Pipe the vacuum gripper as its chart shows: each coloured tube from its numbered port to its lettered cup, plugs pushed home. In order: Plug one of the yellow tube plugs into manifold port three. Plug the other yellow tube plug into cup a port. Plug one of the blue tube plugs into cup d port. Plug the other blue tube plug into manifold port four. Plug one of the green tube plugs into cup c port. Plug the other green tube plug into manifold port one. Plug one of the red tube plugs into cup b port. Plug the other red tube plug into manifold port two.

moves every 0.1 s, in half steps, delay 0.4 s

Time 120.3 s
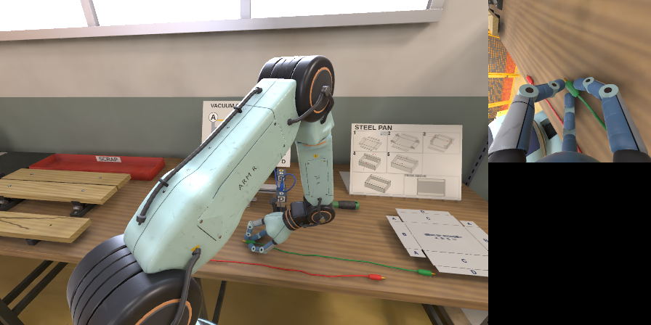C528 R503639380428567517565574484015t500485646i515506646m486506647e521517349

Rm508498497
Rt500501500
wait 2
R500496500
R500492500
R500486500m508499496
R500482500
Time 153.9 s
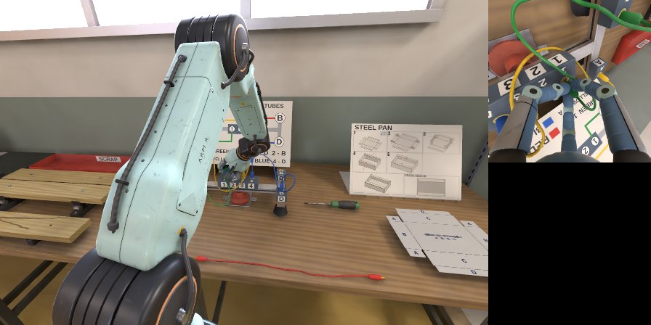C528 R479610442456575549449434555007t500492643i511504645m487505645e486500354

hold
Rt500501499i489496495
hold
hold
Rt500501500i491497496m510497496
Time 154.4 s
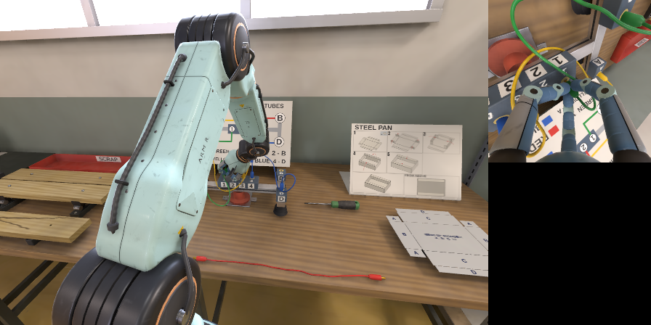C528 R479610442454572552451431553007t500492643i511504645m487505646e488501354

Rt500495502i497501499m504501499
Rt500489503i504505501m497505500
Rt500488503i507507501m495506501
Ri507506501m495506501
Rt500496501m497503501
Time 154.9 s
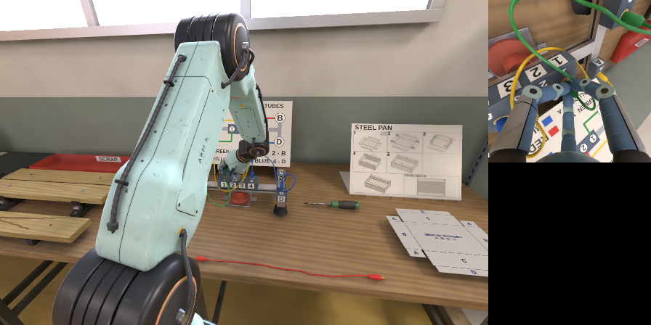C528 R479610442454572552451431553007t500492643i511504645m487504646e488501354

Ri502501500m499501500
Rt500497501
hold
Rt500496501
R500498500494500494500
